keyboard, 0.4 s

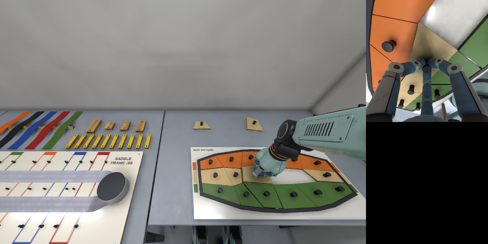R 322 525 209, -1 100 -2, 2 -2 -100, 8, tips 0 -12 146, 9 5 146, -12 7 146. Base. Head 0 46. Camera 562, 0 72 70, 100 0 0

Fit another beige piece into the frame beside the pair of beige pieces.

> a3 f5 x8 thumb 0 -9 4 index 11 7 7 middle -12 7 7
